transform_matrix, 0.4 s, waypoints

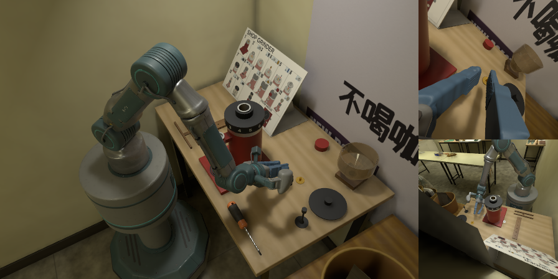R 535 -284 91, 84 22 -49, 42 -85 33, 16. Base. Camera 157 -874 980, 15 67 -73, 94 -32 -10
matrix: 0.340 0.416 0.844 0.535 0.481 -0.848 0.224 -0.284 0.808 0.329 -0.488 0.091; gripper: 0.016
base: 0.000 0.000 0.000

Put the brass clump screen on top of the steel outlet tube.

matrix: 0.506 -0.004 0.863 0.602 0.031 -0.999 -0.022 -0.305 0.862 0.038 -0.505 0.049
